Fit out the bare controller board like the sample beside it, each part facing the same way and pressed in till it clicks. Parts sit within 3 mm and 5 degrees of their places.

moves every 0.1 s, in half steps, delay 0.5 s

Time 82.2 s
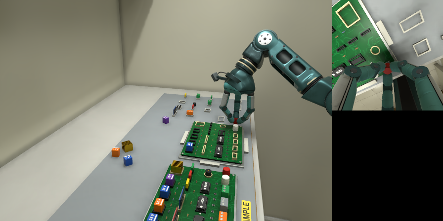C523 R555584434500600500597500525010t500486652i511507652m489507652e611554392

R500506500t500515492i481488487m519488487
R502512499t500516491i480488486m520487486
R502516499i480488486m520487486
R502520499i481488487m520487486
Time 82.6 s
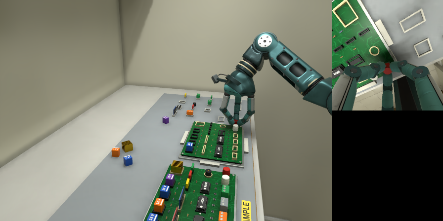C523 R555585434500600500597500525010t500486652i511507652m489507652e612554392

R503524498
R503526498
hold
hold
R502516499
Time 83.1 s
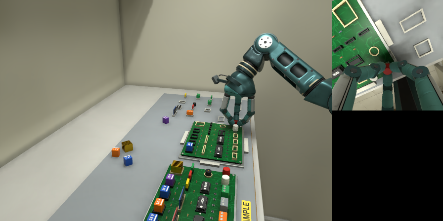C523 R555586434499600501597501525010t500487651i511506652m489507652e612554391

R502508499
R500500500
R500494500
hold
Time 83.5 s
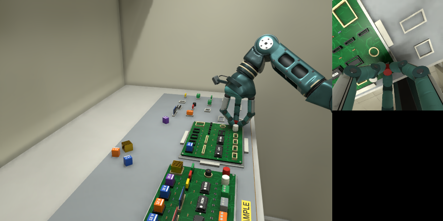C523 R555587434498600501597501525010t500487651i511506651m488507651e612554391

R500496500
hold
hold
R500500500
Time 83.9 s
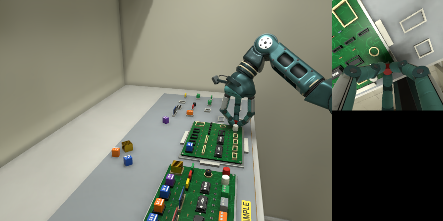C523 R555586434500600500597500525010t500487651i511506651m488507652e612554392

hold
hold
hold
hold
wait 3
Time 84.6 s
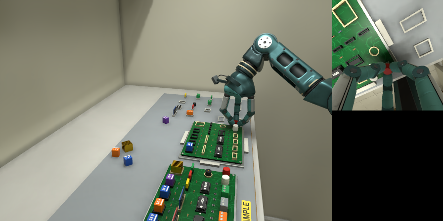C523 R555586434500600500597500525011t500486652i512507652m488507652e612554392

Rt500511494i485491491m515491491
Rt500503499i496497498m505497498
Rt500499500i501500500m499500500
Rt500499500i501501500m499501500
Rt500498499i501501499m499501499
Ri501501499m499501499
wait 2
R500496500i501501500m499501500
R498476504t500499501i502501501
R496458516t500498501m498501501
R489458551t500498501
R483472585
R479484606
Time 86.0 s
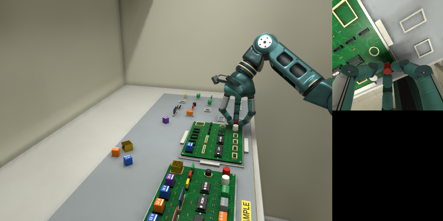C523 R555586434500600500597500525016t500484651i514508651m486508652e612554392

R478490611
R479494613
R479496613
R478498611
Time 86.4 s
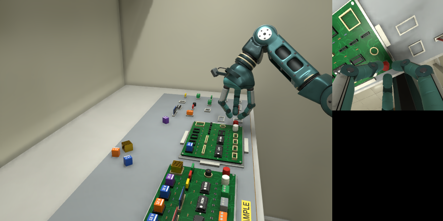C523 R554579440500600500597500525020t500482652i515509652m484509652e606551401

R477500609503502501500
R479504606
R483508592
R487512568
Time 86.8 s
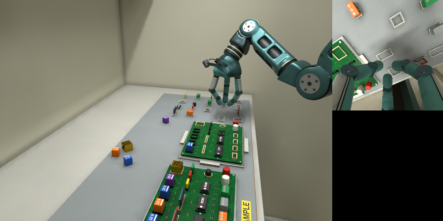C523 R550577460500600499597500525020t500482652i516509652m484509652e600546414

R491512543
R496508521
hold
R500500500500500500500
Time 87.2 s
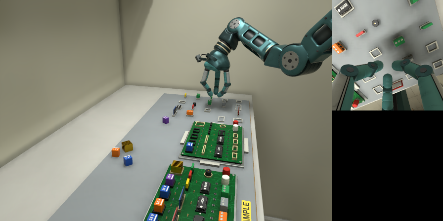C523 R546578485500600500597500525020t500482652i516509652m484509652e593530434

R501500497
R499504498t500496500i504502500m497502500
R499518498t500495500i505503500m496502500
R496532498
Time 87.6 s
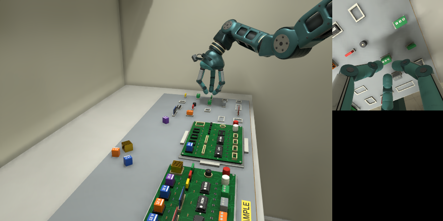C523 R544579493500600500597500524020t500482652i516509652m484509652e591525439

R499538498500498500500
R499538498
R500528500
R500518500
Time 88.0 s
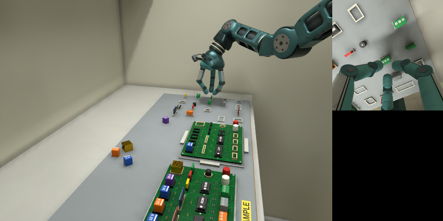C523 R544580493500600500597500524023t500480652i517510652m483510652e591525439

R500508500
hold
hold
hold
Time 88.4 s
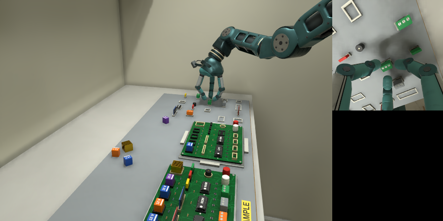C523 R544588493500600500597500525030t500477652i520512652m480511652e591525439

Rt500504500i497498500m504498500
hold
Rt500504500i497498500m504498500
Rt500504500i496498500m504497500
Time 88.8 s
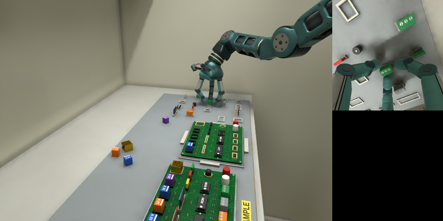C523 R544589493500600500597500525030t500477652i520512652m480511652e591525439

Rt500504500m504497500
Rt500504500i496498500m504497500
Rt500504500i496498500m501500499
Rt500499500i496498500m500500499
Rt500501500i499500500m502499499
Rt500507497i493496496m511494495
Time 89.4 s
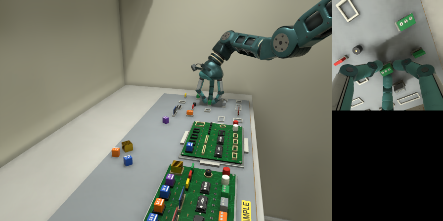C523 R544589493500600500597500525020t500482652i517510652m485509653e591525439

Rt500512495i488493493m516491492
Rt500512494i487493492m516491491
Ri488493493m515491492
Rm514491492
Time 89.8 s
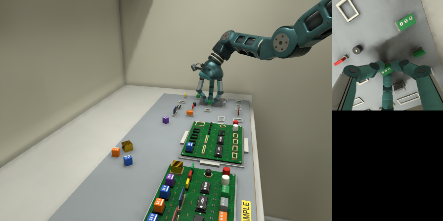C523 R544589493500600500597500525016t500483653i513508653m485509653e591525439

hold
Rm514491492
hold
R500490500
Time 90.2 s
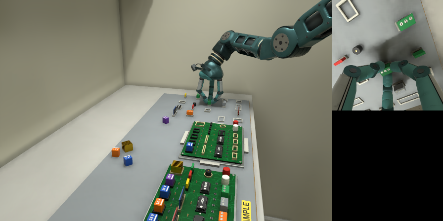C523 R544589493500600500597500525012t500485652i512507651m487507652e591525439

R500472500
R500456488
R501444467
R502452436i491495495m514491492
R501466408t500513493i491494494m516489490
R501480392t500515492i489493493m518488489
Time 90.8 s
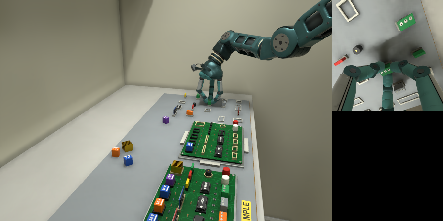C523 R544588493500600500597500525012t500485652i512507651m487507652e591525439

R501488388t500516491i487492492m520487487
R501492388m520487487
R501494388m519486487
R502494390m519486487
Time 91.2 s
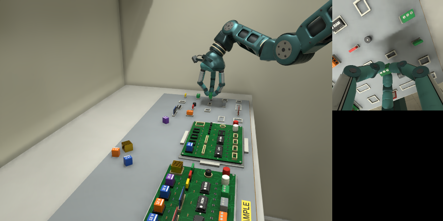C523 R544578484500600500597500525011t500485652i510506650m487507652e593534430

R502496390m519486487
R502498390i488493493m519486487
R499500389m519486487
R499500389t499516491m519485487
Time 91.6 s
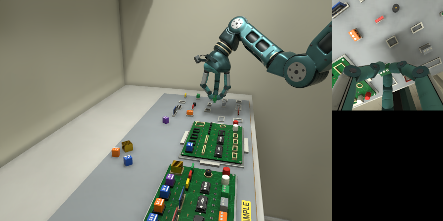C523 R544575462500600501597500525010t500486652i510506650m488507652e597544414

R502502390t499516491m519485487
R502502390t499516491m519485487
R502504390t499516491m519485487
R500506391t499516491m519485487
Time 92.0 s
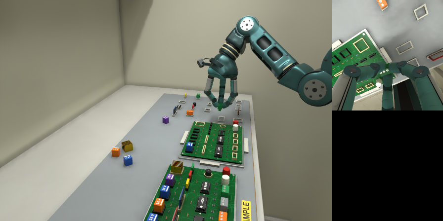C523 R544574439500600501597500525010t500486652i510506650m487507652e602550400

R500510391t499516491m518485487
R502518401t499516491m518484487
R503528419t499516491m518484487
R502534448t499516491m518484487
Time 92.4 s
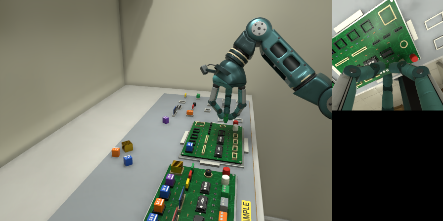C523 R544575416500600501597500525010t500486652i510506650m488507652e608554389

R500536477t499516491i489493494m518484487
R500526496t499516491m518484487
R501514502t499517491m518484487
Rt499517491m518483487
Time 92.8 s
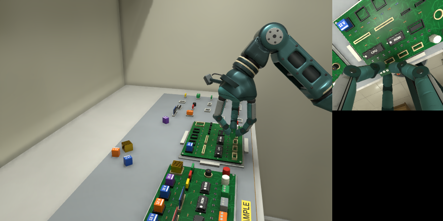C523 R544578395500600501597500525010t500486652i510506650m488507652e616555382

Rt499517491m518483487
Rt499517491m518483486
R499498503495500503500t499517491i489494494m518483486
R500498507484498505500t499517490m518483486
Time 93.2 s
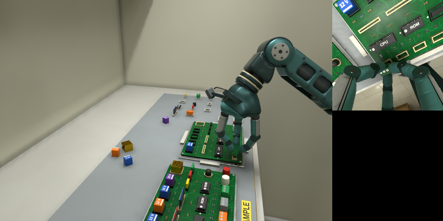C523 R544584390500600500597500525010t500486652i510506650m488507652e619555381

R500498507482498506500t499517490i490494494m519483486
R500500504t499517490m519483486
Rt499516491m518483486
Rt499516491m518483487
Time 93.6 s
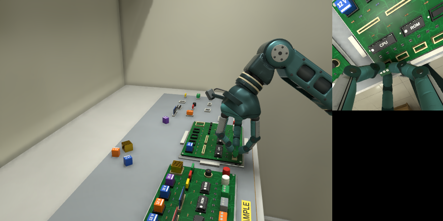C523 R544584390500600499597501525010t500486652i510506650m488507652e619555381

Rt499516491i490494495m518483487
R500502500t499516491m518483486
R502504499499500498500t499516491i491494495m518482486
R502506499t499516491m518482486
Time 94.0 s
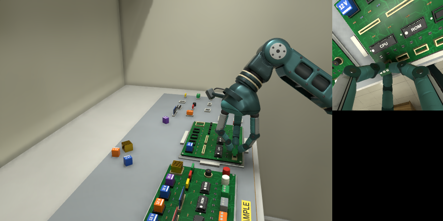C523 R544584391497600491596505526010t500486652i510506650m488507652e620555381

Rt499516491m518482486
R500504500t499516491m518482486
R500506500t499516491m518482486
R500506500t499516491i491495495m517482486
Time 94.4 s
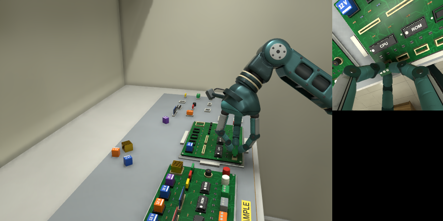C523 R544584391497600491596505526010t500486652i510506651m488507652e620555381

R502508499t499516491m517482487
R502510499t499516491m517482487
Rt499516491m517482487
R501508497t499516491m517482487
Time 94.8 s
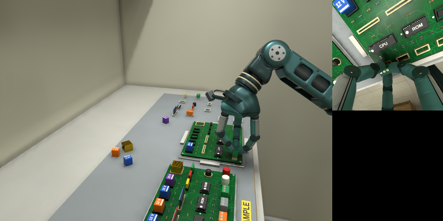C523 R544585391498600491596505526010t500486652i510506651m488507652e620555381

Rt499516491m517482487
Rt499516491i492495495m517482487
R501504497t499516491m517482487
R501498497t499516491m517482487
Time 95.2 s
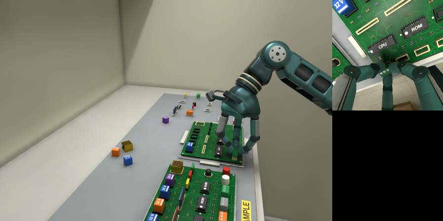C523 R545585391497600491596505526010t500486651i510506651m488507652e620555381

R501498497t498516491i492495496m517482487
R501500497500504500500t498517491m517482487
Rt498517491m517482487
R502502499t498517491m517482487
R499504498t498517491m517482487
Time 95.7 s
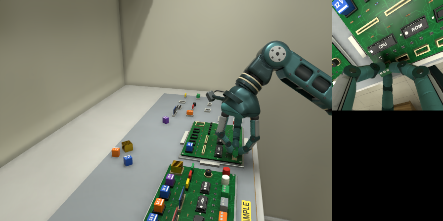C523 R545585391497600491596505526010t500486651i510506650m488507652e620555381

R498504497t498517490i493496496m517482486
R500502496t498517491m517481487
R502504496t498517491m517481487
Rt498517491m517481487
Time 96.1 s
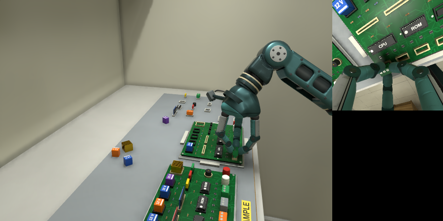C523 R545585391497600491597505524010t500486652i510506651m488507652e621555381

R502504499t498517491m516481487
R501506497t498517491i493496497m516481487
R501510497t498517491m516481487
R501510497t498517491m516481487
